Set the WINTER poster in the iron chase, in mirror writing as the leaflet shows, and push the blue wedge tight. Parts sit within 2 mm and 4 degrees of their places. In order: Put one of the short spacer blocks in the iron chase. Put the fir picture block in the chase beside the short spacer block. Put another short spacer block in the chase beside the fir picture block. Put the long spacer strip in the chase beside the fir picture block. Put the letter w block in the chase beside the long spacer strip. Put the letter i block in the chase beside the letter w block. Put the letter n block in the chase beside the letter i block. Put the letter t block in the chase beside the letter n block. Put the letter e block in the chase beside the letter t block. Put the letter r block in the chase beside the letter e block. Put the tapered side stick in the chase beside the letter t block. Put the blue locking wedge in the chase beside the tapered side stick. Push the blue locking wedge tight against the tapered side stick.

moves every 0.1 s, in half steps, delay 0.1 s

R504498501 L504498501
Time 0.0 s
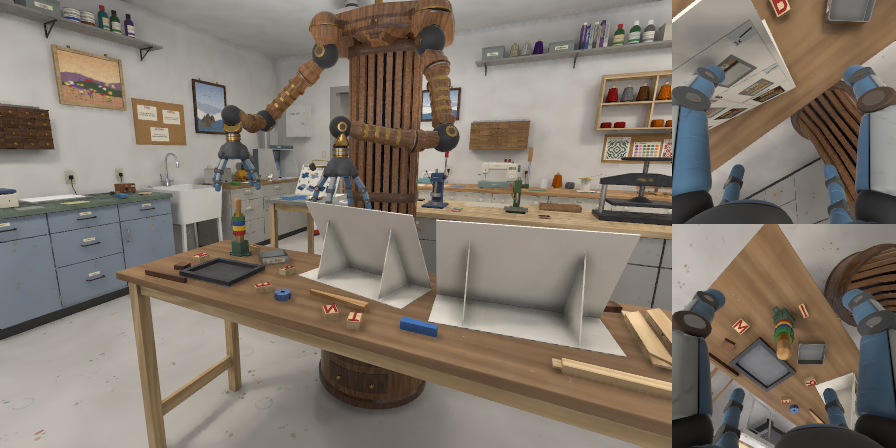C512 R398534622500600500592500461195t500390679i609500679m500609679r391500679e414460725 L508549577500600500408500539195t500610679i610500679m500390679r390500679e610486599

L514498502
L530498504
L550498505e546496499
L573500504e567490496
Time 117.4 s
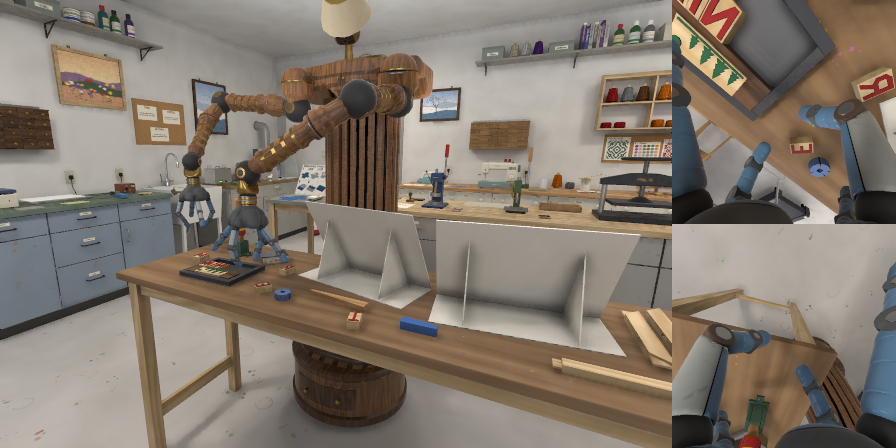C512 R343581651500600500586500551058t500461679i647500657m500539679r354500657e360437723 L433587528497600494543506590063t500541679i646500657m500458679r354500658e521462516

L600498416502496499500e591490467
L598496414e585490474
L600498414502498499500e586492479
L600498416502498499500e579494483
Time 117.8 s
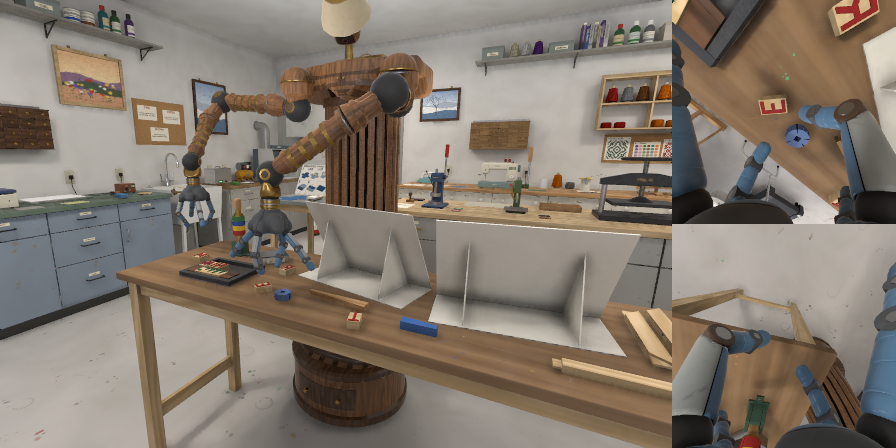C512 R343581651500600500586500551058t500461679i647500657m500539679r354500657e360437723 L455587510497600496542505591063t500541679i646500657m500458679r354500658e542459509

L598498415503498497500e575496488
L598496415e574496492
L600498416500496498500e578500495
L600500416e575502498
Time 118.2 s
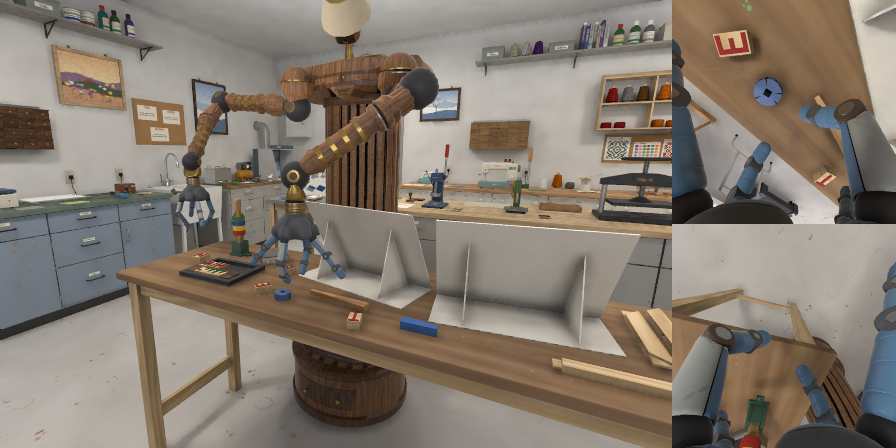C512 R342582651500600500586500551058t500461679i647500657m500539679r354500657e360437723 L477586491499600498541503591063t500541679i646500657m500458679r354500658e561457506

L600498416502498499500e568504501
L598496414502498499500e559504503
L597498417e556506506
L590496422500498498500e544510505
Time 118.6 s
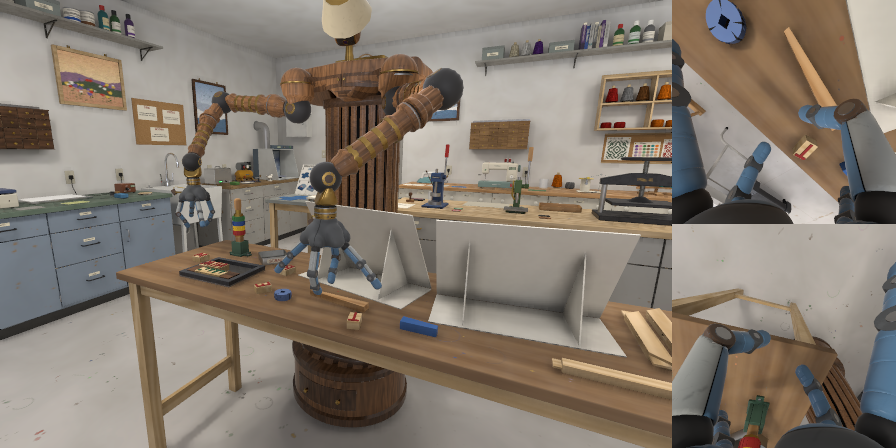C512 R343582651500600500586500551058t500461679i647500657m500539679r354500657e361438724 L499586472499600499539501592063t500541679i646500657m500458679r354500658e578457506

L581500432e534514504
L560500451500498500500e526512504
L539494467500498500500e512502503
L520500485e501506502
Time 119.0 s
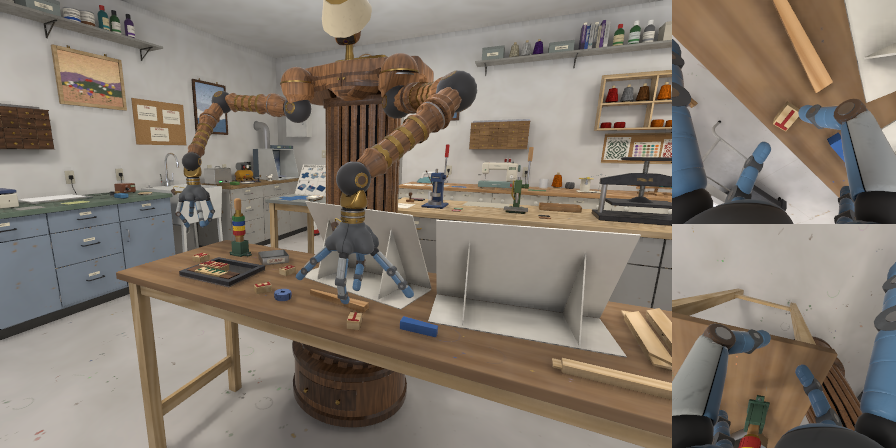C512 R342581651500600500586500551058t500461679i647500657m500539679r354500657e360438723 L514586459499600500538500592063t500541679i646500657m500458679r354500658e588458508

hold
hold
L501500502
hold
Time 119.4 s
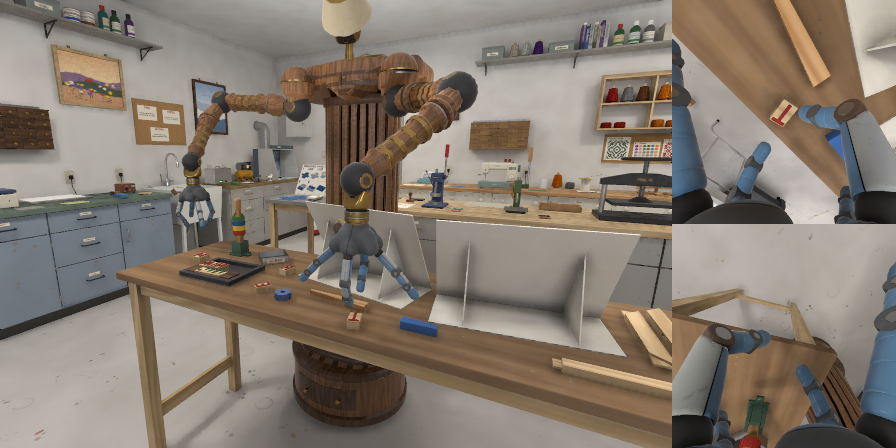C512 R342582651500600500586500551058t500461679i647500657m500539679r354500657e360438723 L515586458500600500538500593063t500541679i646500657m500458679r354500658e588459508

hold
L502520500500486500500t500499500m500502500
L502542500500474500500
L502554500498476500500
L502554500498484500500e475540500
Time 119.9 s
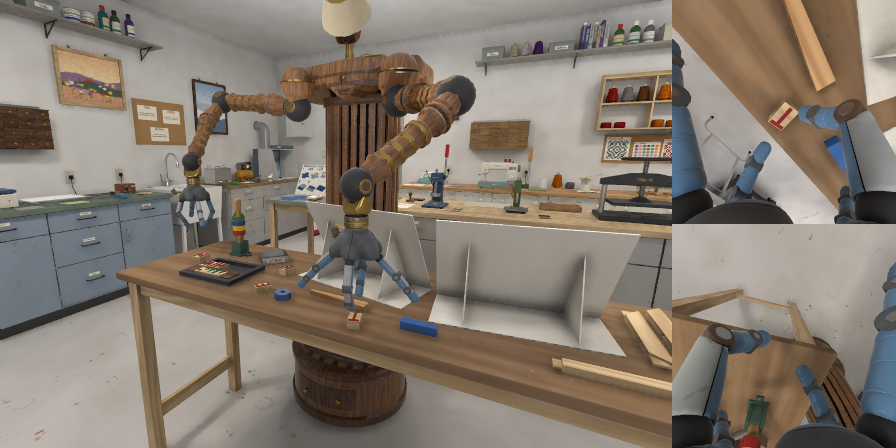C512 R343582651500600500586500551058t500461679i647500657m500539679r354500657e360438723 L515591458500600501529499596061t500540679i646500657m500459679r354500657e587462508

L502548500e481534503
L502536500e483532502
L504518501e489518501
L503506503e494508500
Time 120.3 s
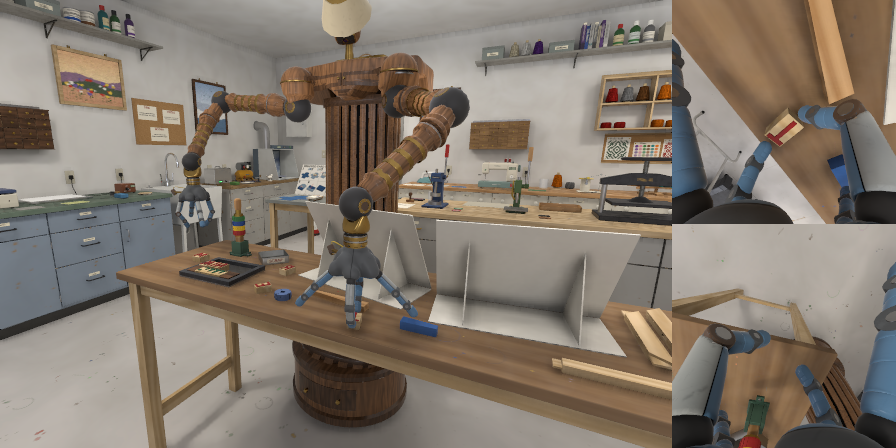C512 R342582650500600500586500551058t500461679i647500657m500539679r354500657e360438723 L515600458500600500522500598060t500540679i646500657m500460679r354500657e583469508

hold
Lt500496500m500504500
Lt500494500m500506500
Lt500494500m500506500
